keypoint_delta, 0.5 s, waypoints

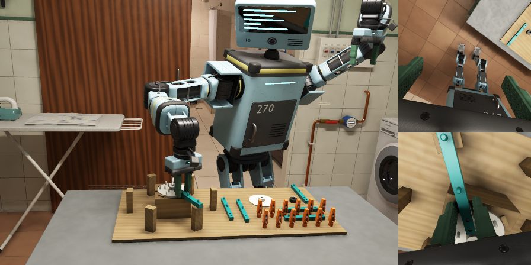R -33 481 999, 0 100 0, -80 0 -60, 23. L 639 72 1355, 0 100 0, -88 0 -48, 110. Base. Camera 1445, 1 27 96, 100 -4 0

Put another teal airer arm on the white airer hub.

R500485500504500503496500497 B500500500
